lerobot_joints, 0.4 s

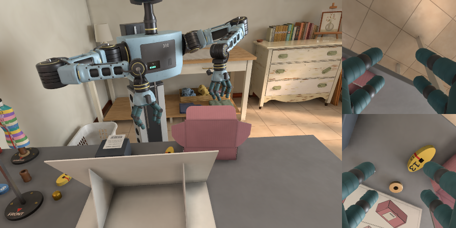R joints 90 69 -90 136 83 -87 -23, 370 -214 926, 13 0 -99, 0 100 0, 52, tips 19 -34 131, 19 34 131, -19 34 131, -19 -33 131. L joints 122 62 -124 138 89 -74 -18, 358 199 921, 11 0 -99, 0 100 0, 35, tips 18 25 131, 19 -26 131, -19 -25 131, -19 26 131. Torso joints 658. Base. Camera 1027 -490 1332, -76 45 -47, 53 84 -6
{"right_j1.pos": 90.1, "right_j2.pos": 69.3, "right_j3.pos": -90.4, "right_j4.pos": 136.4, "right_j5.pos": 82.6, "right_j6.pos": -86.8, "right_j7.pos": -22.8, "right_grip.pos": 46, "right_thumb_x.pos": 18.7, "right_thumb_y.pos": -33.8, "right_thumb_z.pos": 131.2, "right_index_x.pos": 18.6, "right_index_y.pos": 33.9, "right_index_z.pos": 131.0, "right_middle_x.pos": -18.6, "right_middle_y.pos": 34.1, "right_middle_z.pos": 130.9, "right_ring_x.pos": -18.6, "right_ring_y.pos": -33.3, "right_ring_z.pos": 130.8, "left_j1.pos": 121.8, "left_j2.pos": 62.5, "left_j3.pos": -124.1, "left_j4.pos": 137.7, "left_j5.pos": 89.3, "left_j6.pos": -73.9, "left_j7.pos": -18.3, "left_grip.pos": 31, "left_thumb_x.pos": 18.3, "left_thumb_y.pos": 25.5, "left_thumb_z.pos": 131.3, "left_index_x.pos": 18.6, "left_index_y.pos": -25.6, "left_index_z.pos": 131.1, "left_middle_x.pos": -18.6, "left_middle_y.pos": -25.3, "left_middle_z.pos": 131.3, "left_ring_x.pos": -18.6, "left_ring_y.pos": 25.6, "left_ring_z.pos": 131.2, "t1.pos": 658.2, "forward.pos": 0.0, "left.pos": 0.0, "turn_left.pos": 0.0}

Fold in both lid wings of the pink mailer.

{"right_j1.pos": 90.2, "right_j2.pos": 68.8, "right_j3.pos": -90.4, "right_j4.pos": 136.4, "right_j5.pos": 82.6, "right_j6.pos": -87.0, "right_j7.pos": -22.4, "right_grip.pos": 46, "right_thumb_x.pos": 18.8, "right_thumb_y.pos": -33.8, "right_thumb_z.pos": 131.3, "right_index_x.pos": 18.6, "right_index_y.pos": 33.8, "right_index_z.pos": 130.3, "right_middle_x.pos": -18.6, "right_middle_y.pos": 34.0, "right_middle_z.pos": 131.0, "right_ring_x.pos": -18.6, "right_ring_y.pos": -33.7, "right_ring_z.pos": 130.8, "left_j1.pos": 121.8, "left_j2.pos": 63.1, "left_j3.pos": -124.3, "left_j4.pos": 137.8, "left_j5.pos": 89.1, "left_j6.pos": -73.9, "left_j7.pos": -18.8, "left_grip.pos": 31, "left_thumb_x.pos": 18.3, "left_thumb_y.pos": 25.6, "left_thumb_z.pos": 131.3, "left_index_x.pos": 18.6, "left_index_y.pos": -25.6, "left_index_z.pos": 131.4, "left_middle_x.pos": -18.6, "left_middle_y.pos": -25.4, "left_middle_z.pos": 130.6, "left_ring_x.pos": -18.6, "left_ring_y.pos": 25.9, "left_ring_z.pos": 131.2, "t1.pos": 658.2, "forward.pos": -3.8, "left.pos": 39.3, "turn_left.pos": -4.8}
